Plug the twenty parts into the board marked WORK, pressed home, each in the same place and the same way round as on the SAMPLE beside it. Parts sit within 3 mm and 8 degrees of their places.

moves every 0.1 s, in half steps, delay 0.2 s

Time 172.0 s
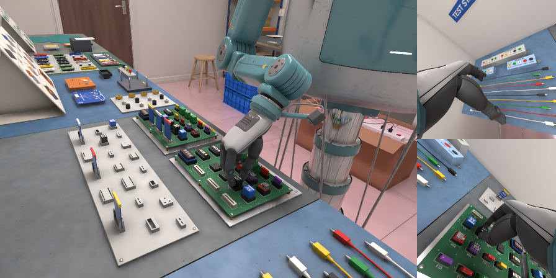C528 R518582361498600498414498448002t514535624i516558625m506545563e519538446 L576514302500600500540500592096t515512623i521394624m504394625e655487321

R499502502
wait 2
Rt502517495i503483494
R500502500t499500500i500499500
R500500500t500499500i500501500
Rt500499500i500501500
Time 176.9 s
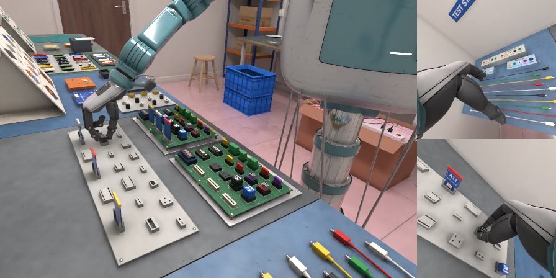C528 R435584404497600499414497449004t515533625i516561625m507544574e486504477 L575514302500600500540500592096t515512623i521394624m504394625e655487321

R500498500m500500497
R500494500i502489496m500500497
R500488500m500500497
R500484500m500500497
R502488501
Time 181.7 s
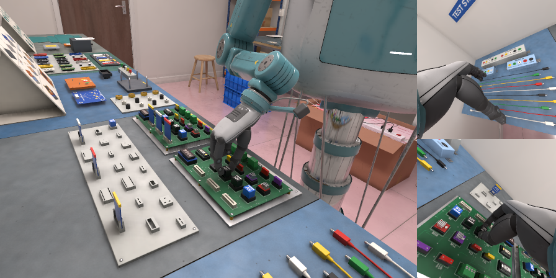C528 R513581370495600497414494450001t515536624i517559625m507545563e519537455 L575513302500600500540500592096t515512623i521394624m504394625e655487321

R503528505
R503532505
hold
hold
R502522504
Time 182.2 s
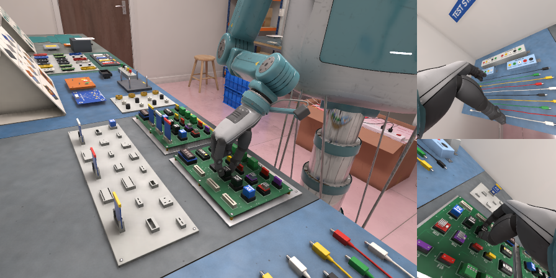C528 R513582370495600496414493450001t515536623i517560625m507545563e520537456 L576513302500600500540500592096t515512623i521394624m504394625e655487321

R500516503
R499508502
R498504499
R498504499
hold
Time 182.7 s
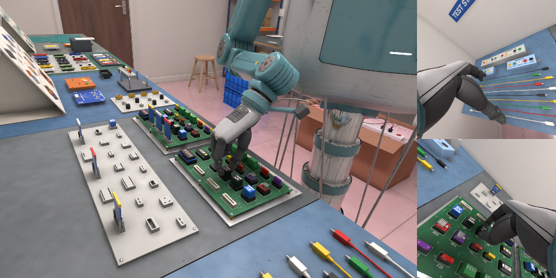C528 R513582370495600497414494450001t515536623i517560625m507545563e520537456 L575514302500600500540500592096t515512623i521394624m504394625e655487321

R500504500
hold
Rt502523491i503477490
Rt501508498i501492498
R498502499t500499500i499500500
Rt499499500i498501500
R500500500t500499500i499502500
Rt500499500i500502500
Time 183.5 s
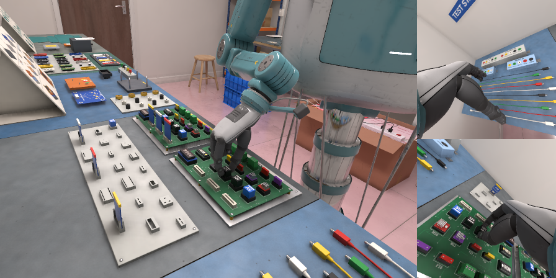C528 R513581370496600497414495450004t515534624i517561625m507545563e520537455 L575513302500600500540500592096t515512623i521394624m504394625e655487321

R500496500t500495500i499505500m500500502
R500488500t500493500i499505500m500499506
R497478500t500495500i499503500
R482468511m499500506
R465464525m499500503e465484523
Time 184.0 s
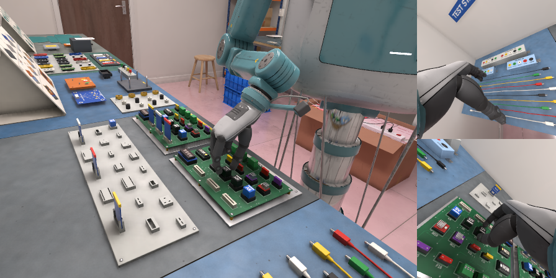C528 R513580370496600498414495450012t515528624i516566626m507544566e520537455 L575514302500600500540500592096t515512623i521394624m504394625e655487321

R446464541
R429464552m500500502
R420466560m500500502
R416468562m500500502
R416472562m500500502e443430567
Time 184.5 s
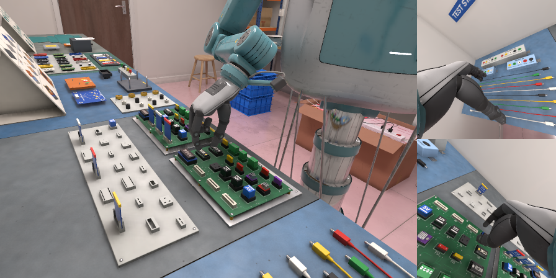C528 R499570379496600497414495450013t515527624i516567626m506544571e510531463 L575514302500600500540500592096t515512623i521394624m504394625e655487321

R416478562m500500502
R414484564m500500502
R414490564501500498500
R416498562
R416504562
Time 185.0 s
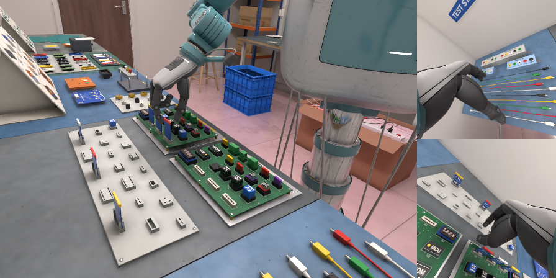C528 R477564396496600498414496449013t515527624i516567626m506543574e497513482 L575514302500600500540500592096t515512623i521394624m504394625e655487321

R414514564e500450537
R414520564e499456528
R414526564e497466519
R414530564e501482511
R418534562e503496505
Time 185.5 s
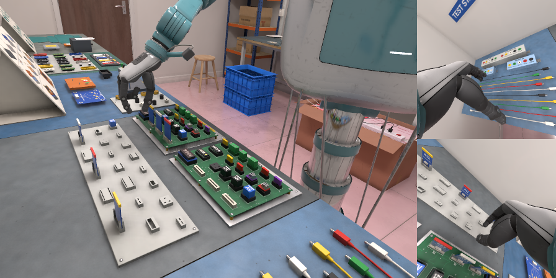C528 R454567413497600498414496449013t515527624i516567626m506543574e495497493 L575513302500600500540500592096t515512623i521394624m504394625e655487321

R425536557e494496498
R440538546e485496490
R457538532e485500487
R476534516e492512485
R493532505e500522487
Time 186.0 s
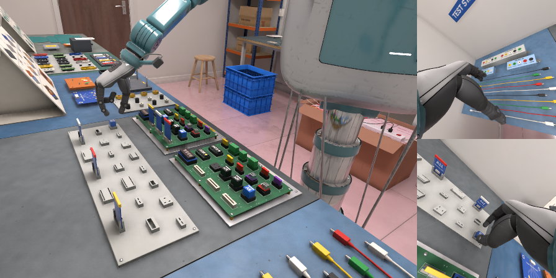C528 R435577427497600498414496449013t515527624i516567626m506543574e493493494 L575514302500600500540500592096t515512623i521394624m504394625e655488321

R502528501e502518491
R503522500501500498500e502518491
R500512500e501510496
Re501504498
hold
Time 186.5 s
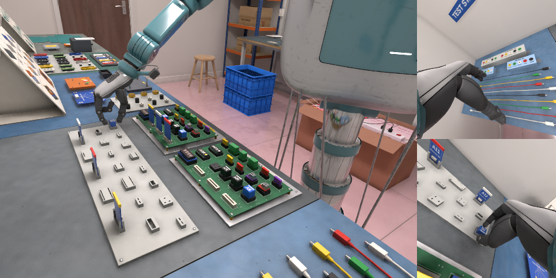C528 R433584428498600498414497449013t515527624i516567626m506543574e492497491 L575514302500600500540500592096t515512623i521394624m504394625e655487321

hold
Rt500502500i499497500
Rt500504500i500495500
Ri500495500
Rt500504500i500494500
Rt500503500i500494500
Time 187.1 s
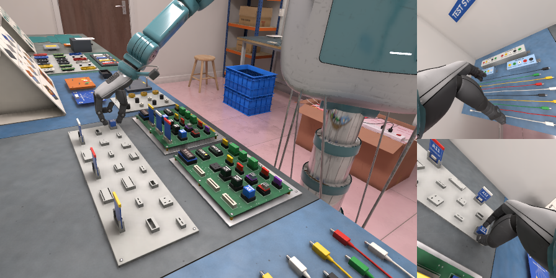C528 R433584429498600499414497449010t515529624i515565626m506543574e492498491 L575514302500600500540500592096t515512623i521394624m504394625e655487321

Rt500503500i501494500
Rt500499500i500498499
Rt500504499i501494498m500500499
Rt501509497i502490496m500500497
Rt501512496i502488496
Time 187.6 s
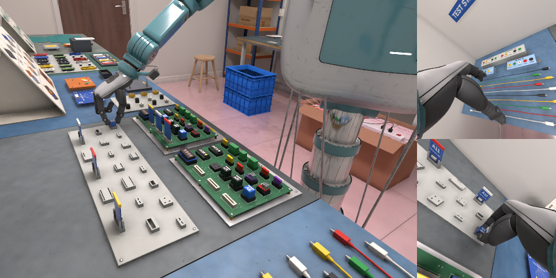C528 R433584428497600499414497449005t515532624i516559626m506543574e492497491 L575514302500600500540500592096t515512623i521394624m504394625e655487321

Rm500500497
R500496500t501511497m500500497
R500490500i502488496m500500497
R500486500m500500497
R500486500m500500497
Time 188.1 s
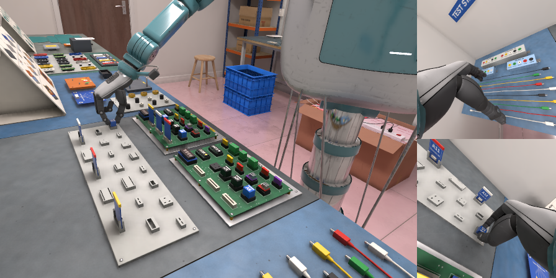C528 R433584429497600499414497449003t515533624i516558625m506544571e492497491 L575514302500600500540500592096t515512623i521394624m504394625e655487321

R501490498
Rm500500497
hold
hold
R511488491m500501497
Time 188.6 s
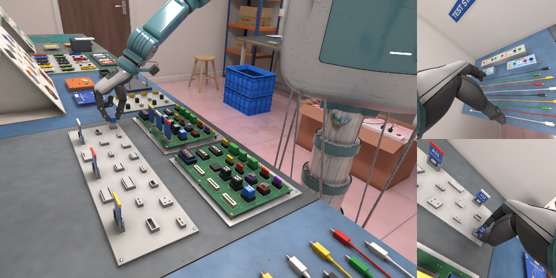C528 R433581429498600499414497449003t515532624i516558625m506544566e492496492 L575514302500600500540500592096t515512623i521394624m504394625e655487321

R526478482
R542468473
R554464465
R569460453e516508509
R579458444
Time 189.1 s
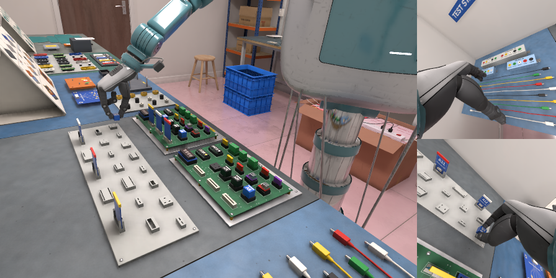C528 R438577425497600499414497449004t515532624i516558625m506545563e494496493 L575514302500600500540500592096t515512623i521394624m504394625e655487321

R586460439
R586464439501500498500
R586470439e495530475
R585478441500500497500e493534468
R585490441e497546458
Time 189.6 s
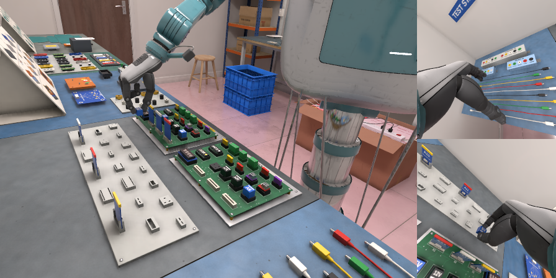C528 R459566411497600499414497449004t515532624i516558625m506545563e499502493 L575514302500600500540500592096t515512623i521394624m504394625e655487321

R585502441e506558450
R585516441501500498500e518568442
R586528439e532574438
R586536439e543572437
R585542441500500497500e550566438
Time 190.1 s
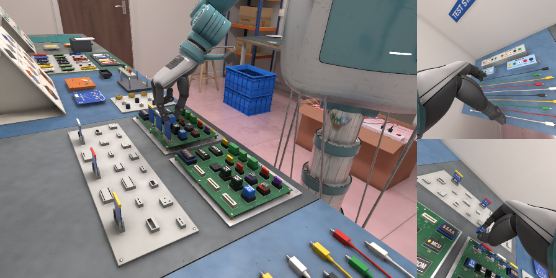C528 R482565395498600499414498450004t515532624i516558625m506545563e500515482 L575513302500600500540500592096t515512623i521394624m504394625e655487321

R575542449
R563542457
R546538468
R532530478
R518516489t502512497i501489497
